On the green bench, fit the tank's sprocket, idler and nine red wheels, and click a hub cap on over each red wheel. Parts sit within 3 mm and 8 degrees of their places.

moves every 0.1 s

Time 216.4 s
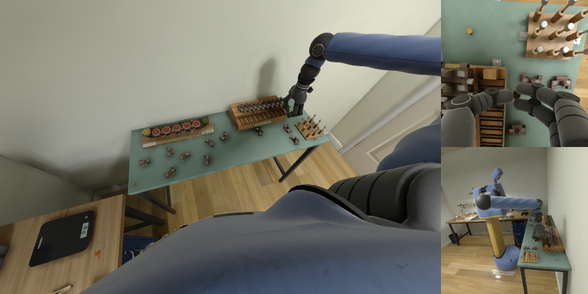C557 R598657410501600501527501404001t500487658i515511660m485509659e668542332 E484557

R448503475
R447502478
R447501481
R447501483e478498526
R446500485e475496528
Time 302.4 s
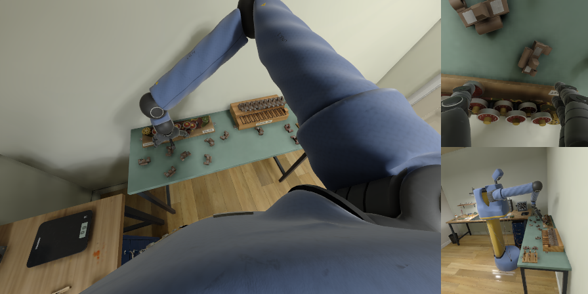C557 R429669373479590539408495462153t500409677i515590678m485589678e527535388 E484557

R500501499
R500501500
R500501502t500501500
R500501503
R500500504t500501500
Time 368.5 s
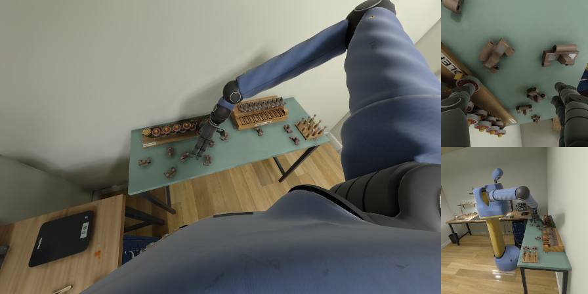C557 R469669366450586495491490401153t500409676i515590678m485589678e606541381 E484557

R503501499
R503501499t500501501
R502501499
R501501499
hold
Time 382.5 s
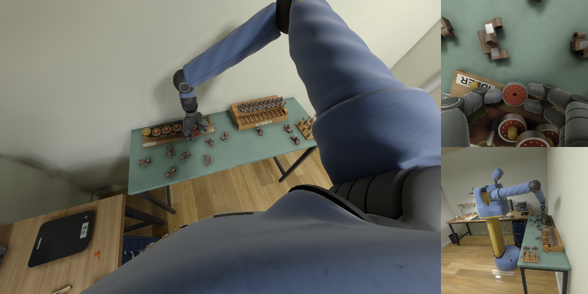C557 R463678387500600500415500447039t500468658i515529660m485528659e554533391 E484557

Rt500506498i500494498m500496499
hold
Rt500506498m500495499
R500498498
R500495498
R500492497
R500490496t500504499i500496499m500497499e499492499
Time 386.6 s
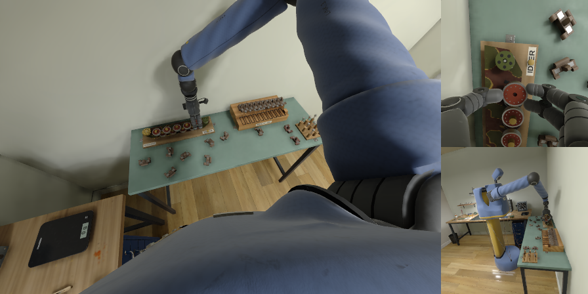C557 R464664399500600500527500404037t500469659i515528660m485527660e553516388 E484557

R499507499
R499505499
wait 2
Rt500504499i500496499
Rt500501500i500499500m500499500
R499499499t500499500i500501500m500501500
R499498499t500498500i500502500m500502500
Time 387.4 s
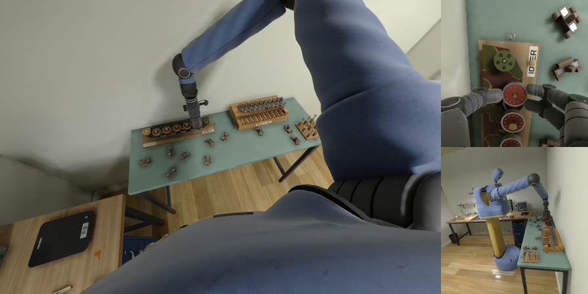C557 R464667399500600500527500404038t500468659i515529661m485528660e552518388 E484557

R500495499t500497500i500503500m500503500
R500491498m500503500
R501486498500503500500t500499500i500502500m500503500
R502485498500507500500t500502500i500495499m500496500
R507488496500514500500t500510500i500487499m500488500e510496499
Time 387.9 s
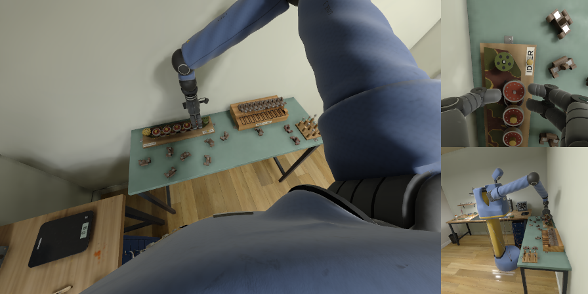C557 R464662399500600500523500403043t500466659i515531660m485531660e555516388 E484557

R513492492500522500500t500512500m500488500
R518496490500528500500t500502500i500500499m500500499
R521500490500531500500t500502498i500500499m500500499
R521503491500533500500t500501499i500497500m500497500e523512501
R520506492500532500500t500503500i500496501m500496501
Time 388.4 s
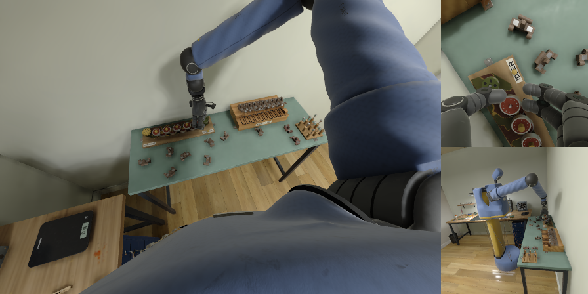C557 R474661394500600500471500404025t500475658i515522659m485522659e566518388 E484557

R516510495500527499500t500504501i500497501m500497501
R513513497499522499500t500501500i500499500m500499500
R507514500500513500500t500503499i500498499m500497499
R504515501500505500500t500499500i500499500m500499500
R502515501500501500500t500502499i500498499m500498499
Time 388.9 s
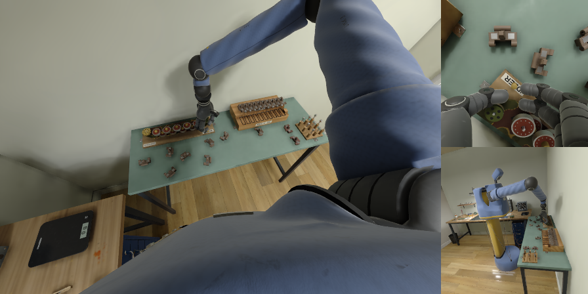C557 R480669394500600500441500419018t500478658i515519660m485518660e572526389 E484557

R500511500t500500501i500500501m500499500
R500506500t500501501m500501501
Rt500501501m500501501
Rm500501500
hold
hold
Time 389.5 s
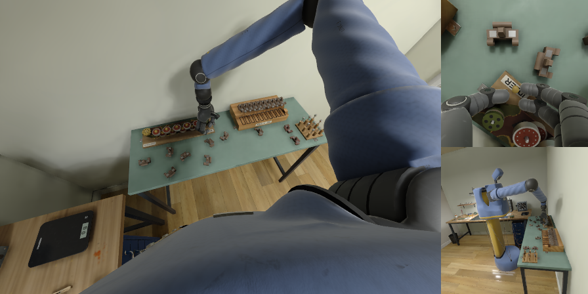C557 R480672394500600500441500419017t500480659i515519660m485519660e572529389 E484557

R499503499e498503501
R499508498e496504501
R499510498e497507501
R500509499
R500506499
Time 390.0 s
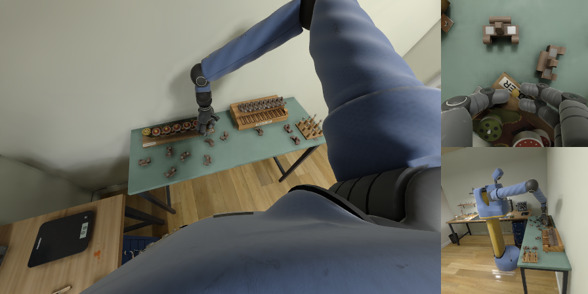C557 R480676394500600500441500419017t500480659i515519660m485519660e571530389 E484557

R500504499
R499502499
R499501498
hold
Ri500501500
hold
R500500499
Rt500504500i500496500m500496500
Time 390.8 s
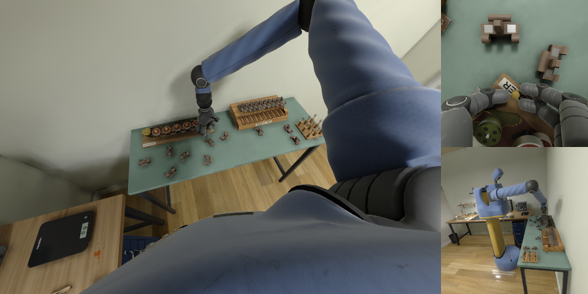C557 R480678394500600500441500419016t500480658i515519660m485519660e570531390 E484557

Rt500505500i500495500
Ri500495500m500495500
Rt500503500i500495500m500496500
Rt500503500i500495500m500496500
Rt500503500i500495500m500496500
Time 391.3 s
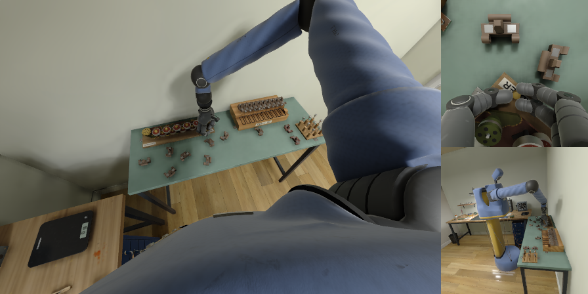C557 R480678394500600500441500419003t500486658i515511660m485512660e571532390 E484557

Rt500503500i500495500m500496500
Rt500498500m500496500
Rt500500499i500500499m500501500
Rt500502499i500499499m500500499
hold
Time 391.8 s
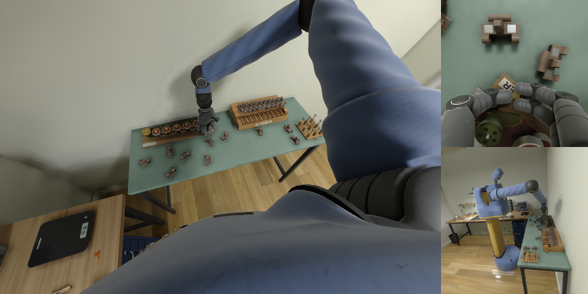C557 R480678394500600500441500419001t500486658i515509660m485510659e571532390 E484557

hold
Rm500499500
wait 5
R499498498
R499497498
R500497499
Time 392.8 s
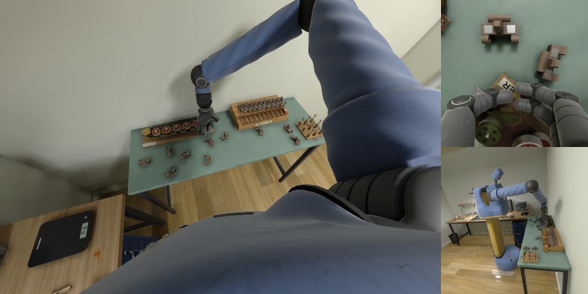C557 R480677394500600500441500419001t500487658i515509660m485510660e571531389 E484557

R500496499
R499495499
R499495499
hold
hold
hold
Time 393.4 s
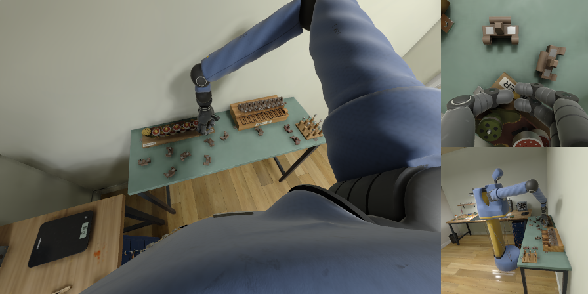C557 R480676394500600500441500419001t500487658i515509660m485510660e571531389 E484557

R500494498
R500490498
R499486498
R499484498
R499483498500497500500
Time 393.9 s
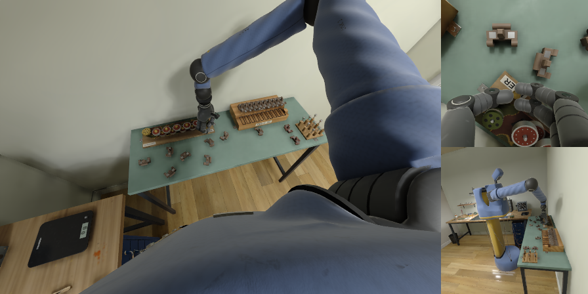C557 R480670394500600500442500419001t500487658i515509660m485510660e572528389 E484557

R499482498500494500500
R497481499500490499500e497484498
R494482500500485499500e493485499
R490485501500481500500e491487499
R488487502500478500500e489489499
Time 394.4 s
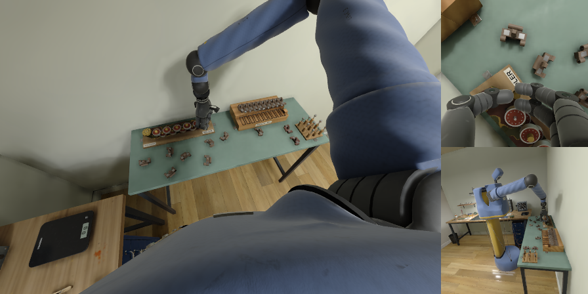C557 R478663394500600500465500406001t500487658i515509660m485510660e570520388 E484557

R485490503500476500500e484490499
R483492505500475500500
R481494505500475500500
R480496505500475500500
R482499505500478500500
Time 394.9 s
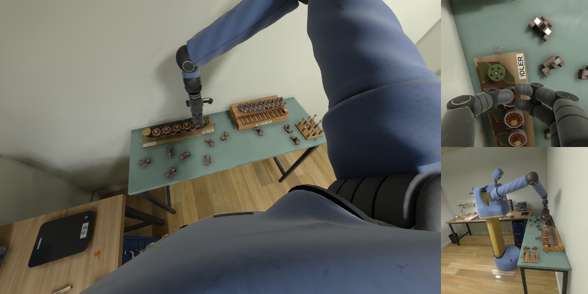C557 R469660397500600500507500400001t500487658i515509660m485510660e561515387 E484557

R484501505501483500500e480498500
R488503504501488500500
R492503503500492500500
R497502501500496500500
hold
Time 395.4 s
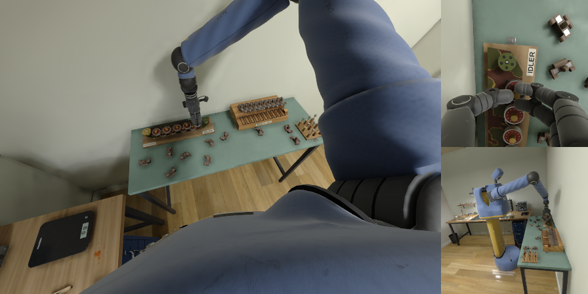C557 R464661400500600500528500404001t500487658i515509660m485510660e554514387 E484557

R499498499
hold
hold
hold
R499502499
R498504499
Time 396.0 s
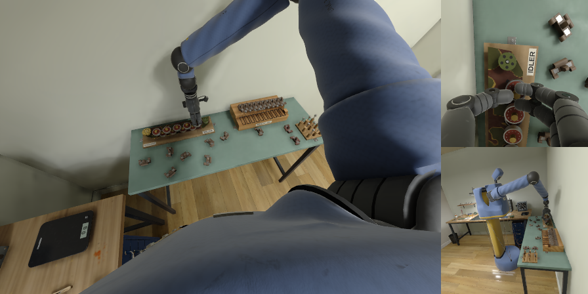C557 R464662400500600500527500404001t500487658i515509660m485510660e554515388 E484557

R498504498
R499504498
R500503499
R500502499
R499501499
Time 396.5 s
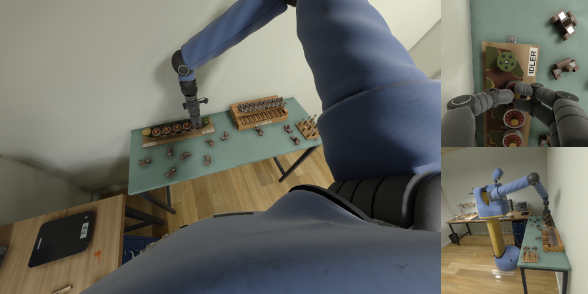C557 R464664400500600500527500404000t500487658i515509660m485510659e553516388 E484557

hold
hold
R499499499
R499498499t500499500i500501500m500501500
Rt500497500i500505500m500505501
R499498499t500495500i500507500m500507501
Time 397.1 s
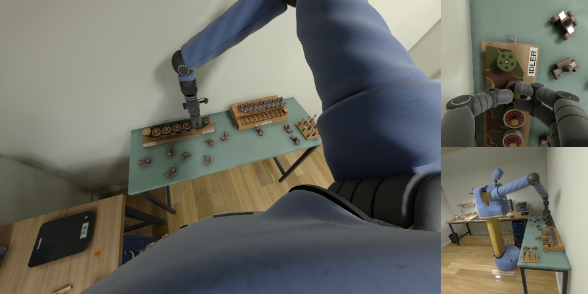C557 R464664400500600500527500404003t500486658i515511660m485511659e553516388 E484557

R499495499i500507500
R499491498
R500490496i500502500
R502492493
R503495490
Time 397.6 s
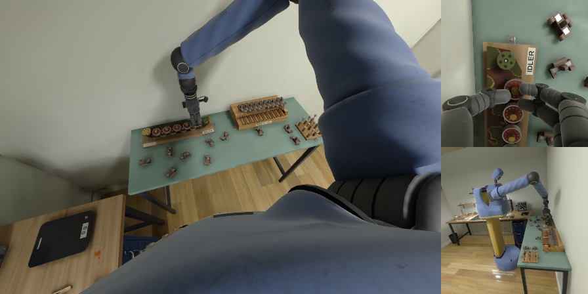C557 R464661398500600500527500404013t500482658i515517660m485517660e554514387 E484557

R503499488
R502502491
R501505495
R500510497e497508502
R499515498e494509502
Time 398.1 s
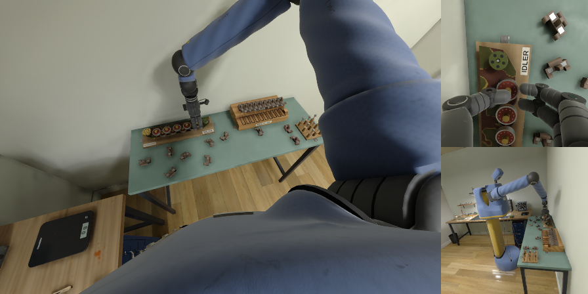C557 R465663396500600501527501404012t500482656i515517660m485517660e555515388 E484557

R500520497t500499503e494515503
R500523496t500498505
R501522494
Rt500496510i500499500
R501520493
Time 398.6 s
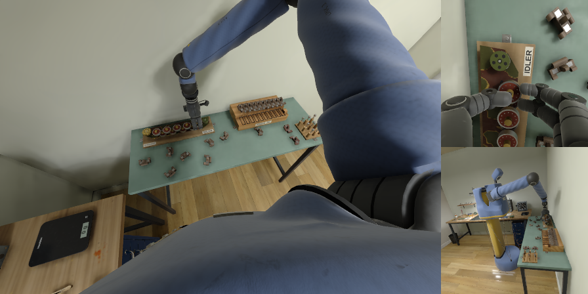C557 R464665398499600502527502404010t500485649i515517659m485516659e554517389 E484557

Rt500496513i500500501m500501501
R501517493t500489516i500504501m500506501
R501503493t500487517i500505501
R502488492t500484516i500508501m500509501
R504481495t500473513i500513500m500513500
R509475499t500466512i500517508m500517508e512483496
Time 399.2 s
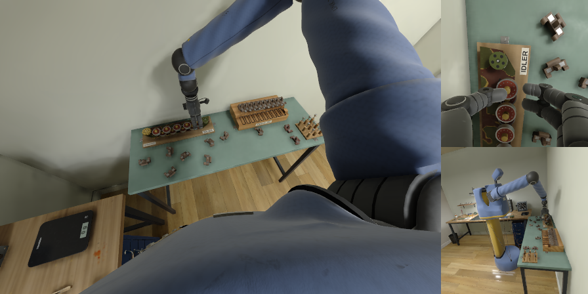C557 R466660395500600501527501404034t500470665i515525660m485526661e556513387 E484557

R519468499t500480505i500513507m500512507e523478494
R528463499t500497500i500509506m500508506e532477492
R534464499t500506497e538477490
R535466499t500506498e538478488
R533470499t500503499i500501501e536482488
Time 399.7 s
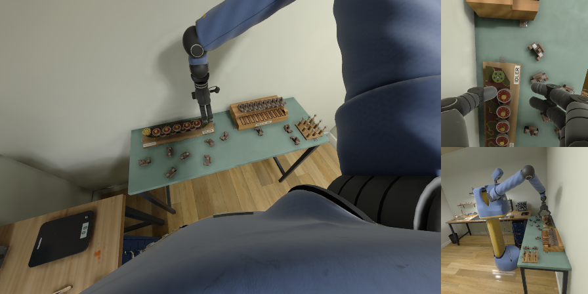C557 R481642395499600501527501404061t500456668i515540668m485540669e573500382 E484557

R530474500t500502499
R524480500e531499494
R518488499e527512499
R512496499e517514501
R506500499e507508501
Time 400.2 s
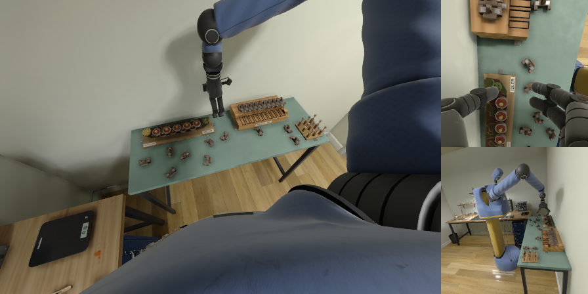C557 R493634396500600500528500404060t500458667i515541669m485540669e589500378 E484557

R501501499e501503501
hold
hold
hold
hold
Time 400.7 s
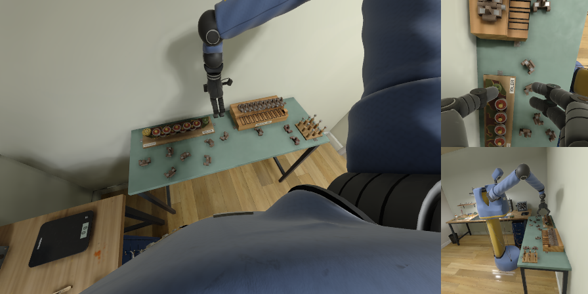C557 R493635396500600500528500404060t500458667i515541669m485540669e589500378 E484557

hold
hold
hold
hold
hold
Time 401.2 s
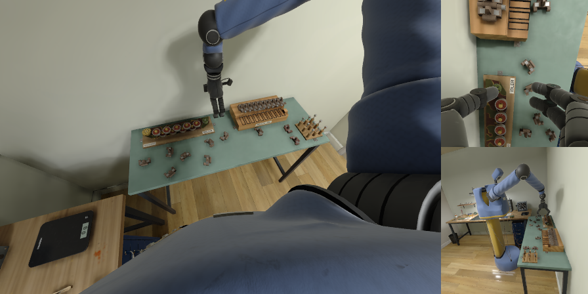C557 R493635396500600500527500404060t500458667i515541669m485540669e589500378 E484557

done
